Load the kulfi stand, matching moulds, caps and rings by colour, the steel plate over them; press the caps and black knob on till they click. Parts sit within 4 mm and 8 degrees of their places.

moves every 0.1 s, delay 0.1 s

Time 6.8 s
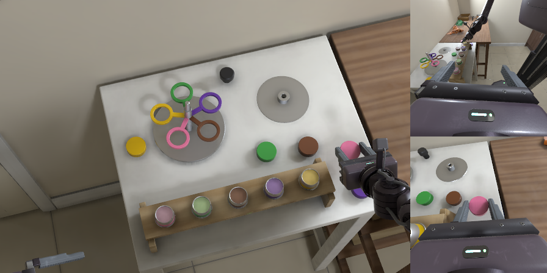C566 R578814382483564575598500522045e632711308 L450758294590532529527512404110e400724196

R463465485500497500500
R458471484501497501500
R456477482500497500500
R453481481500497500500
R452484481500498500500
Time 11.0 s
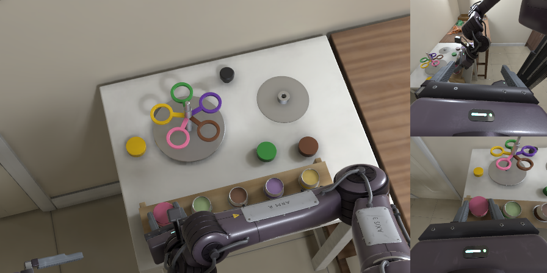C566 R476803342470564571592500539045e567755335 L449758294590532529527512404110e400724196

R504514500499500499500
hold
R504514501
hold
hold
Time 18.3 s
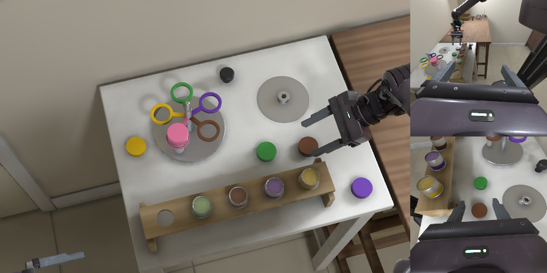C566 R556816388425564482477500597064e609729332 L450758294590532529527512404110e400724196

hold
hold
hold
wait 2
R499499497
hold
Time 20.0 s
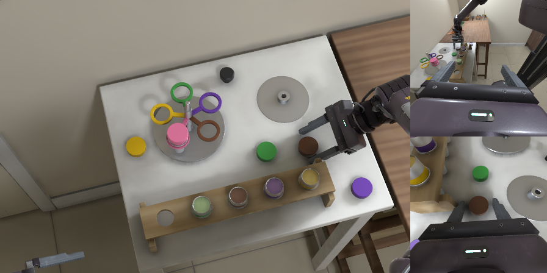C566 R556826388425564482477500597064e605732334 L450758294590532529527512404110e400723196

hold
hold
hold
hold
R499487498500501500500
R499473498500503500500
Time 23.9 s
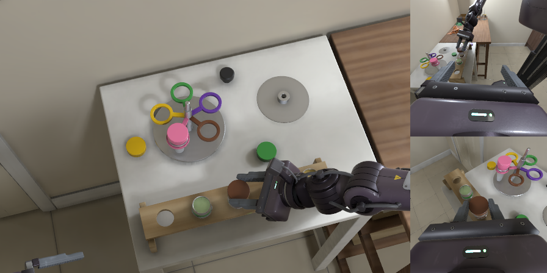C566 R513796351427564522529500596045e627712317 L450758294590532529527512404110e400724196

R501513499501499500500
R501514499
R501511500
R501511499
R501512498
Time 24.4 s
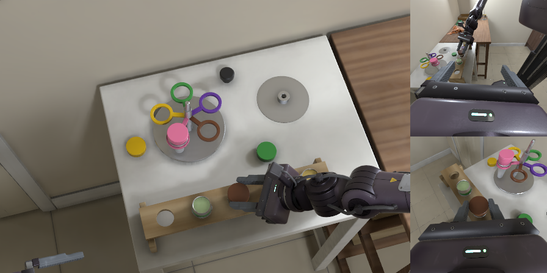C566 R514802352427564522529500596045e625714319 L450758294590532529527512404110e400724196

R501512498
R503512498
R504513498
hold
hold
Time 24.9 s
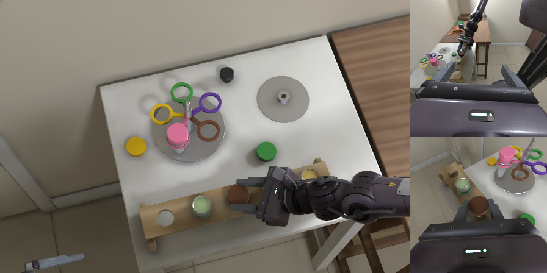C566 R514805351425562523529499596045e624716320 L450758294590532529527512404110e400723196

hold
R502501499499501496500
R501487499499502496500
R500467500499504498500
R499451501500505501500
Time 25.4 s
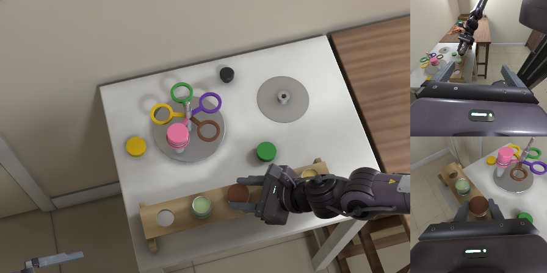C566 R514801352428565524531499595045e625715319 L449758295590532529527512404110e400724196

R498447505500507501500
R494450513500509500500
R490458526500510500500
R486466536500511500500
R484474542500511500500
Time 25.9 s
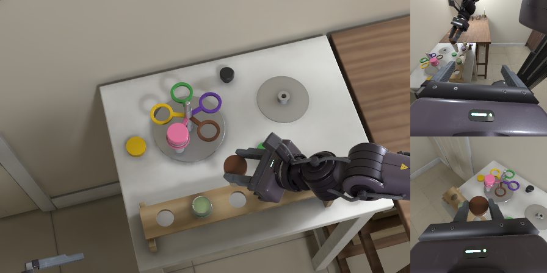C566 R510776360432565535545500589045e628708315 L450758294590532529527512404110e400724196

R483481544500511500500
R483488545501510501500
R483493544501509501500e471514527
R486496536500508500500
R490497527501506500500
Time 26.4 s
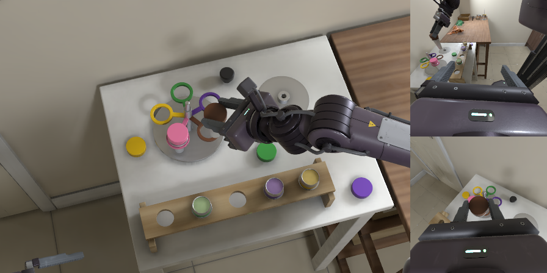C566 R501769385439564547561500579045e617717328 L450758294590532529527512404110e400724196

R494499515501503500500
R498499507500502500500
R500499502500501500500
hold
hold
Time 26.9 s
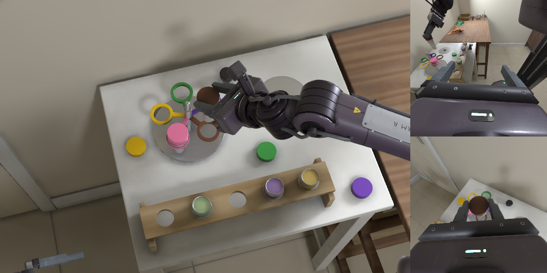C566 R498768391442564550565500576045e611719333 L450758294590532529527512404110e400724195

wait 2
R501511499
R501523499
R501534500
R500541500
R500544499
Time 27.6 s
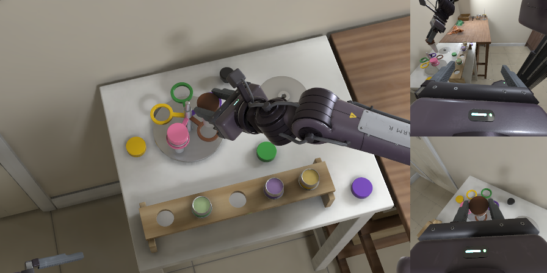C566 R498778392442564550565500576045e610722333 L450758294590532529527512404110e400724196

R501542498
R501535498
R501528498
R501519499
R501514499500500500513
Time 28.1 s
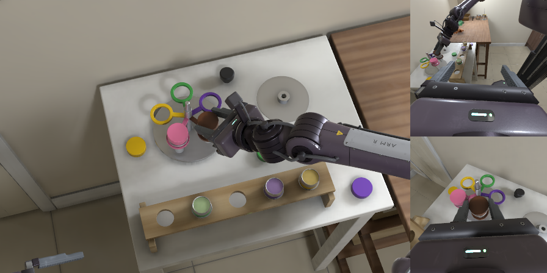C566 R498799392442564550565500576045e607729334 L450758294590532529527512404110e400724196

R501507499
R500502498
hold
hold
hold
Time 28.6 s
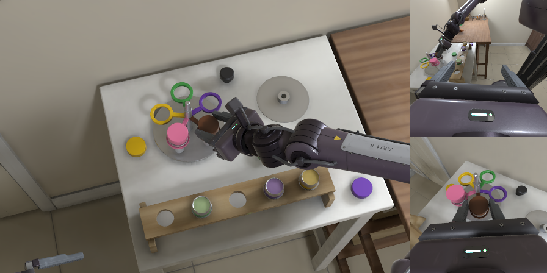C566 R498803392442564550565500576055e607730334 L450758294590532529527512404110e400724196

hold
hold
hold
hold
hold
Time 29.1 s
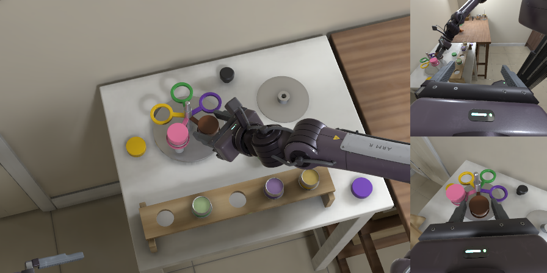C566 R498803392442564550565500576058e607730334 L450758294590532529527512404110e400724196

R501489499500496500500
R504478498500492500506
R512475496499488500500
R521479494499484499500
R530488493499483498500
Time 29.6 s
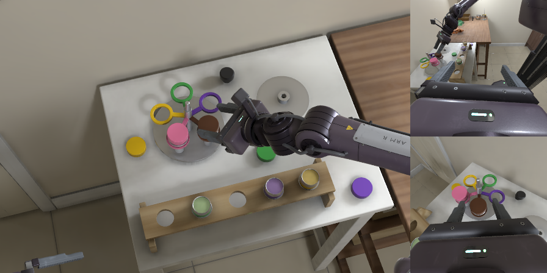C566 R501795391436565541554500584064e610726332 L449758294590532529527512404110e400724196

R536498492499483499500
R538507492499482499500
R538512492500482499500
R535517492500483499500
R530523492500483498500
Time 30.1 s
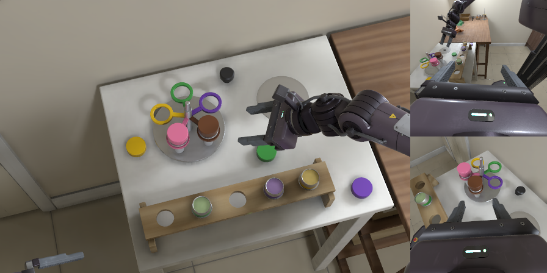C566 R521797387428567518524500597064e620718325 L450758294590532529527512404110e400724196

R524528493500483498500
R517531494500483499500
R511530495499486499500
R505525497500490499500
R502517498500493499500
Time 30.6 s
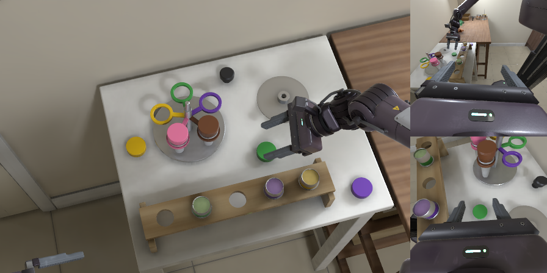C566 R531813385427569496495500600064e616723328 L450758295590532529527512404110e400724196

R501509498500496499500
R500502499
hold
R500499499
hold
R500501499
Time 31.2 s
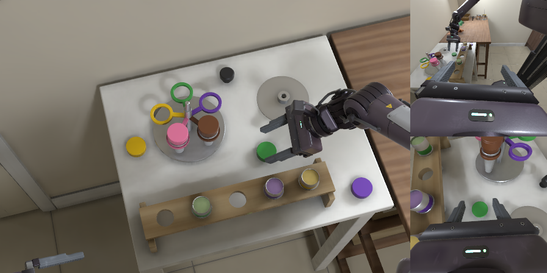C566 R532817384428569492489500599064e612726331 L450758294590532529527512404110e400724196

R500509499
R500517499
R500520499
R500518499501500499461
R500511499
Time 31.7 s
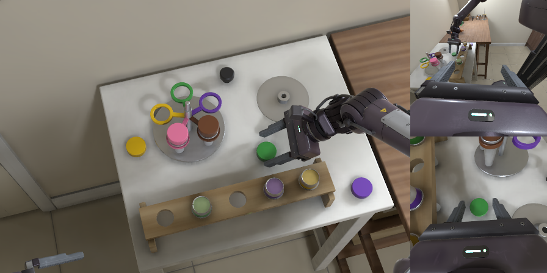C566 R532824385428569492489500599064e610729332 L450758294590532529527512404110e400724196

R500503499500501500500
R500500499
hold
hold
hold
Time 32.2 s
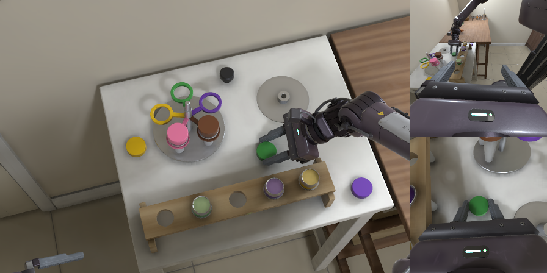C566 R532826385429570493490500600045e609730332 L450758294590532529527512404110e400724196

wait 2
R499487498500501500500
R497475495500503500500
R491467488501506500500
R483464480500508500500
R476465474500509500500
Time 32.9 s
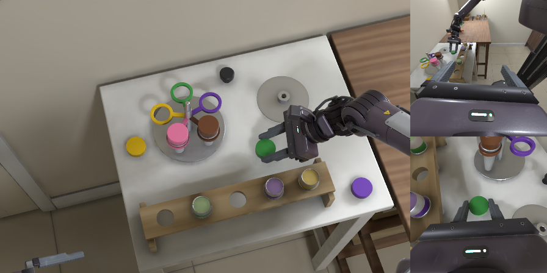C566 R529818383428570497495500600045e614725329 L450758295590532529527512404110e400724196

R471470471500509501500
R469476469500508501500
R469480467500508500500
R468483466500508500500
R467484465500508501500
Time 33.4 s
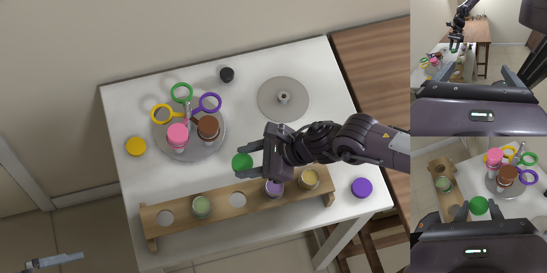C566 R514803367429570508512500599045e620719324 L450758294590532529527512404110e400724196

R467486465500507501500
R469488466500507500500e488507511
R473492471500506500500e486509512
R480494479500504500500
R489500487500502500500
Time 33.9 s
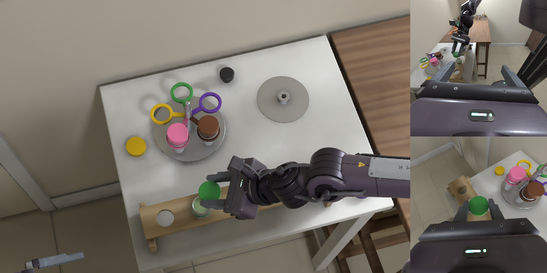C566 R497796349430569518525500597045e617722328 L450758294590532529527512404110e400724196

R496503494500501500500
R500503498
hold
hold
hold
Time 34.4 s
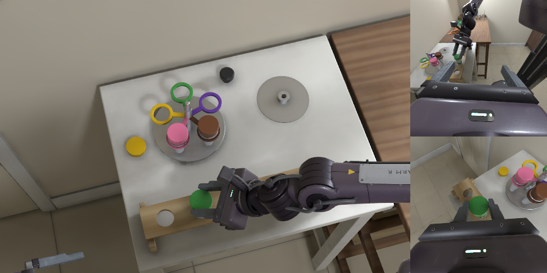C566 R494797346431570519527500596045e615724329 L450758294590532529527512404110e400724196

R501507500
R501513500
R501514500501500500500
R501511500
R501511499
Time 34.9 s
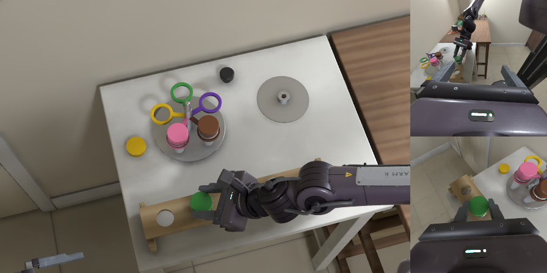C566 R494802346431570520527500596045e614726329 L449758294590532529527512404110e400724196

R502512499
R503513499
R504513499
R504514499
hold
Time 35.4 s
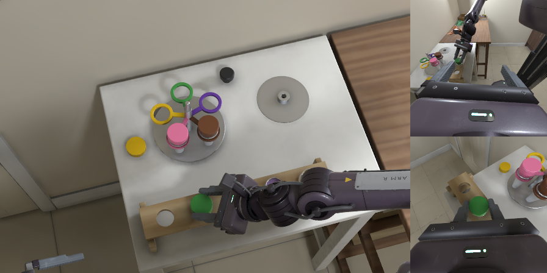C566 R494805346429568521527500596045e613727329 L450758294590532529527512404110e400724196

hold
hold
R502500499499501497500
R501485500499502497500
R500463501500505499500
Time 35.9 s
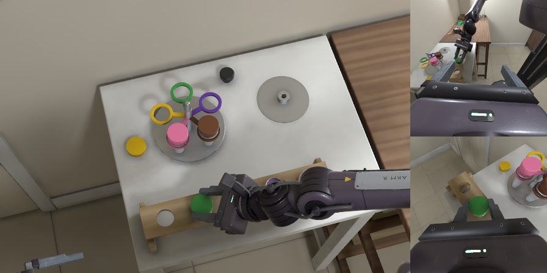C566 R494804346431569521528500596045e613727329 L449758294590532529527512404110e400724196

R500447503500508500500
R500445510500510500500
R497449521500511500500
R494457534500512500500
R493464543500513500500
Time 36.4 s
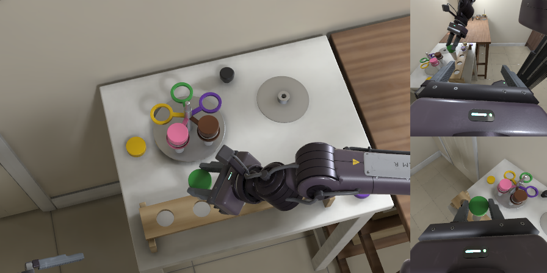C566 R493778354435569532544500590045e614721330 L450758294590532529527512404110e400724196

R493471548500514500500e478499517
R493475550501514500500e476499518
R493480551501513500500
R493484552500513500500
R492487553500512500500
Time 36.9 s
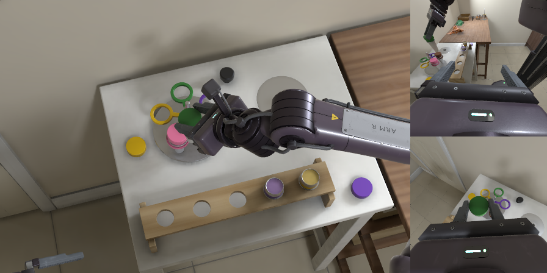C566 R489765381446570547565500576045e603721338 L450758294590532529527512404110e400724196

R492490554501512500500
R492495554501513500500
R493501552501514501500
R495510540501513501500
R497516527501511500500
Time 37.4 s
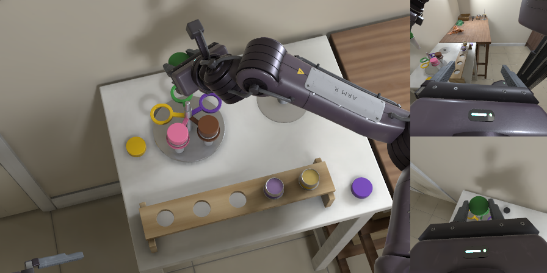C566 R484763411458570558582500558045e586722345 L449758294590532529527512404110e400724195

R500515513501507500500
R501509503500504500500
R501504499
R501501499
hold
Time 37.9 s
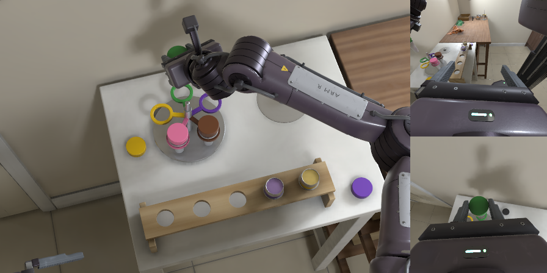C566 R483769416464570562587500550045e580724346 L450758294590532529527512404110e400724195

hold
R501511499
R501523499501499500500
R501535500
R502540500
R501543499
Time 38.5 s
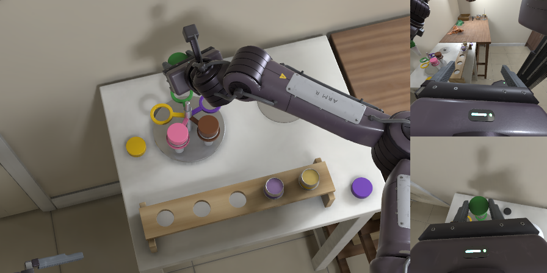C566 R483778416464569562586500550045e581727346 L449758294590532529527512404110e400724195

R501541499
R501535498e493510498
R501527499e493507499
R501519499
R501515498500500500513
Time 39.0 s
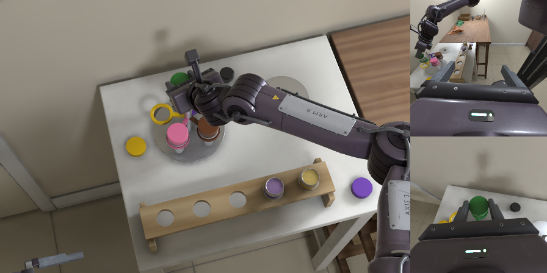C566 R483799417464569562586500550045e579733344 L449758294590532529527512404110e400724195

R501507499
R501501499
hold
hold
hold
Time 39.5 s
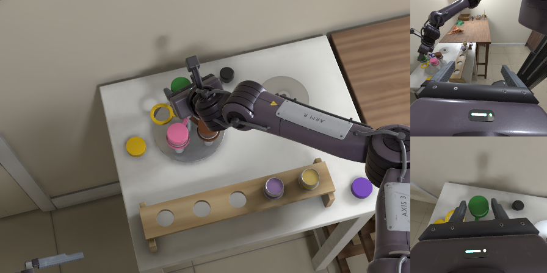C566 R483803416464569562586500550058e578735344 L449758294590532529527512404110e400724195

R498486497500502500500
R494474493500504500506
R484470482500507500500
R473474470500509500500
R465482464500510500500
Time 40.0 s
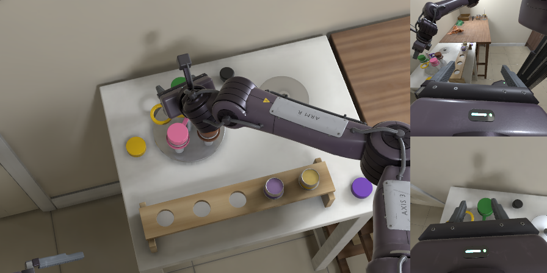C566 R478793411469569565590500543062e576734345 L450758294590532529527512404110e400724195

R463492463500512500500
R466508464500514500500
R470522468500514500500
R479536475500514500500
R487544483500513500500
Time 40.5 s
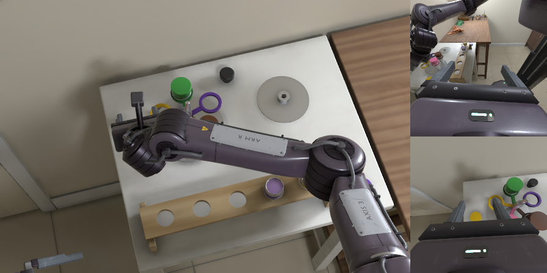C566 R460797393485569570598500521064e554741342 L449758294590532529527512404110e400724195

R494544491500510500500
R499536496500507500500
R501523499
R501512499500501501500
hold
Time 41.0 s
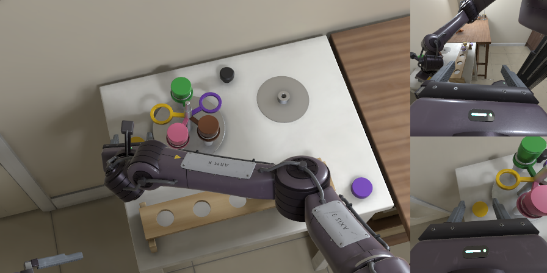C566 R457816390496569572600500506064e541747335 L449758294590532529527512404110e400724195

R502500499500500500500
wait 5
R502499500
hold
hold
hold
R502509500
